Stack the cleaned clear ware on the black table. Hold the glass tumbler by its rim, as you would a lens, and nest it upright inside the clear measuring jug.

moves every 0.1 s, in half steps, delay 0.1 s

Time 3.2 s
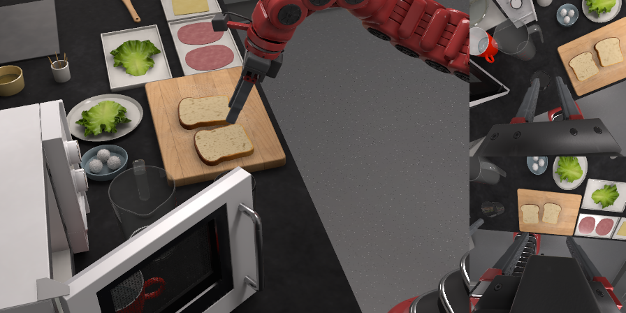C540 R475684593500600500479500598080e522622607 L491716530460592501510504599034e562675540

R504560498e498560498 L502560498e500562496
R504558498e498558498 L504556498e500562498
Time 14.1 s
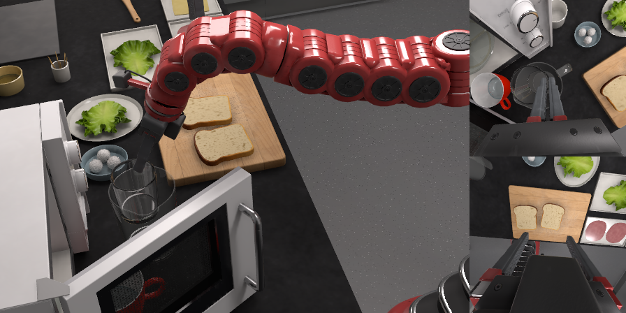C540 R475710593501600500479500598080e522648607 L449733513461592509528503596004e526673505

L506598500
L504568500
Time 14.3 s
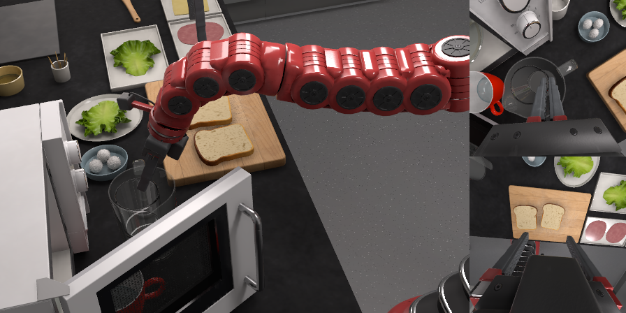C540 R475710593500600500479500598080e522648607 L449744513461592509528503596004e526680505

L504548500
L506530498
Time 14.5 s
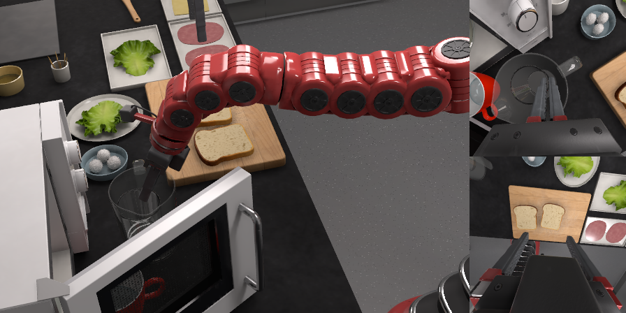C540 R475710593500600500479500598080e522648607 L449749513461592509528503596004e526684505

L504516498
hold
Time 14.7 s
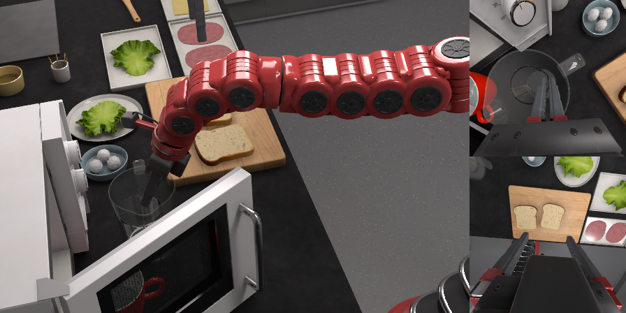C540 R475710593501600500479500598080e522648607 L449752513461592509528503596004e526685505

hold
hold
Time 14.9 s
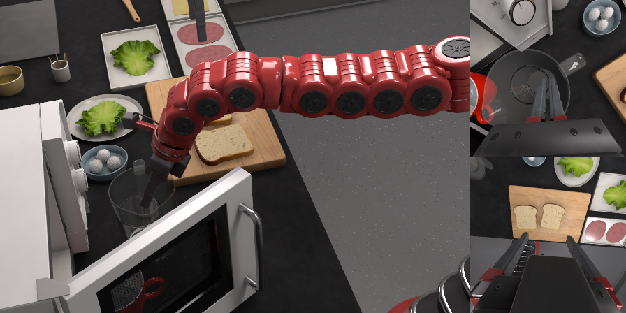C540 R475710593500600500479500598080e522648607 L449752513461592508528504596004e526685506

hold
L504500496
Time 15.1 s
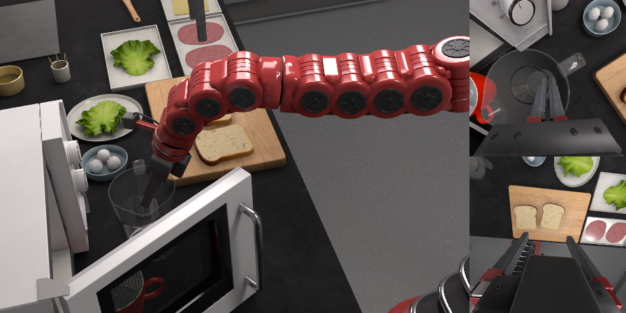C540 R475710594500600500479500598080e522648607 L449752513460592508528504596004e526685506

L504502496500500500510
L504502496500500500505
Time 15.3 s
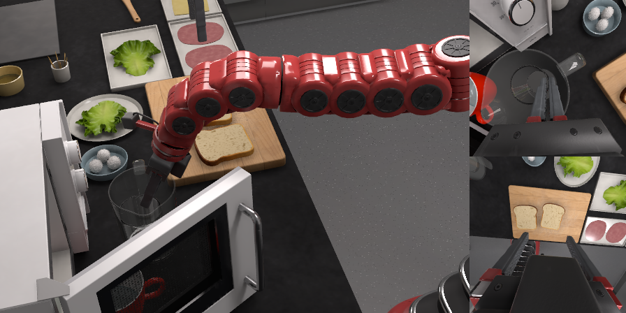C540 R475710593500600500479500598080e522648607 L449752513461592508528504596004e526685506

hold
hold
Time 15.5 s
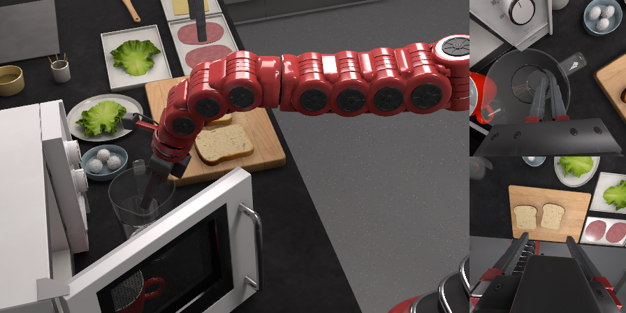C540 R475710593500600500479500598080e522648607 L449753513461592508528504596009e526685506

L504494498
L504480498
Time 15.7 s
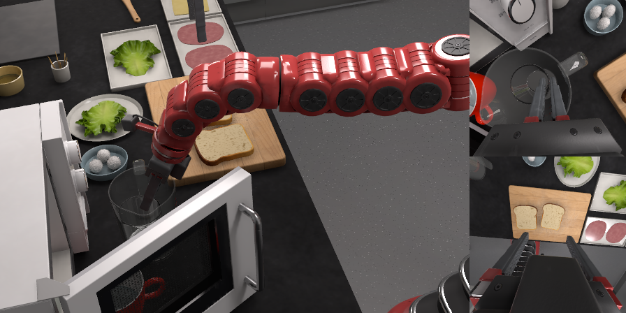C540 R475710593501600500479500598080e522648607 L449753513461592508528504596009e526684506

L504462496
L504436494
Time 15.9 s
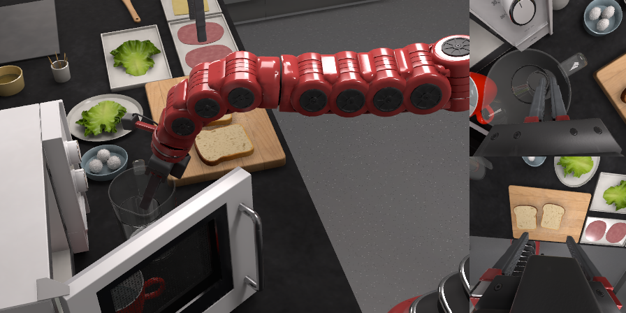C540 R475710593501600500479500598080e522648607 L449752513461592508528504596009e526684505

L502410492
L502382490
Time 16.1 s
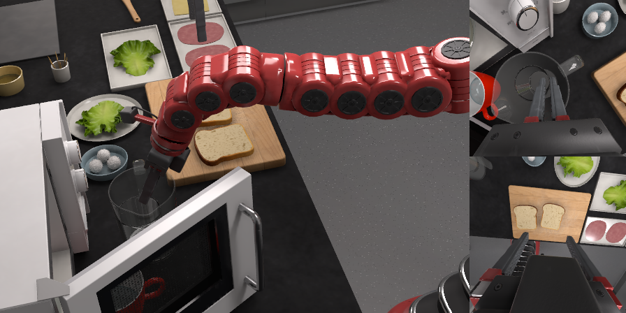C540 R475710593501600500479500598080e522648607 L449747512460591508528504596009e526684505

L504362490500500500509
L512352486
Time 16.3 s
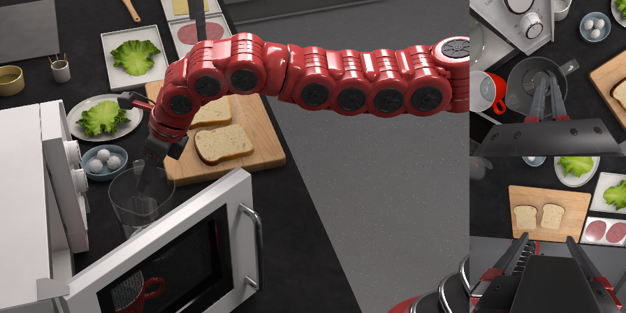C540 R475710593501600500479500598080e522648607 L449738511460591508528504596009e526681505

L522352487500500498540
L540368483500500498540
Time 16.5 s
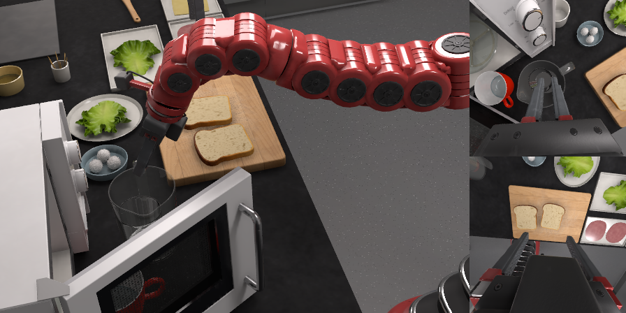C540 R475710593501600500479500598080e522648607 L449730511460591508528504596014e526675504

L556394481500500498540
L550432485500500498537
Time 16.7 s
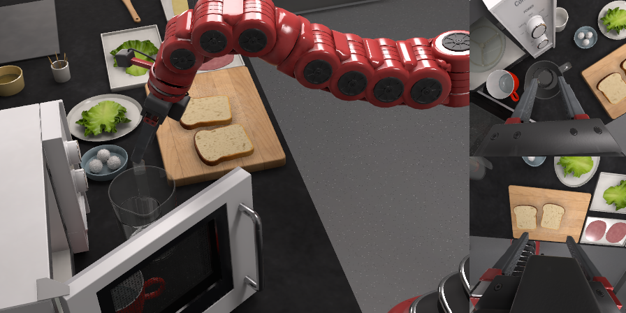C540 R475710593501600500479500598080e522648607 L453716509460591508528504596050e527670504

hold
L514484496
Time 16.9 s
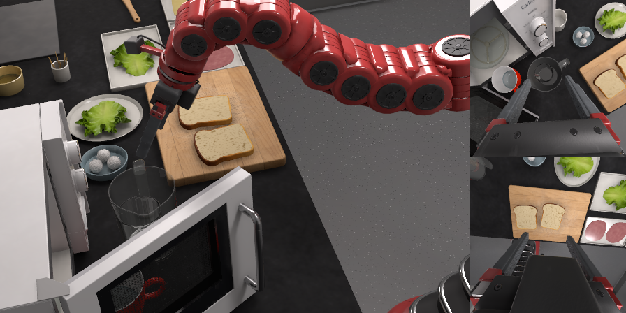C540 R475710593501600500479500598080e522648607 L457711508459591508528504596079e529670503

hold
hold
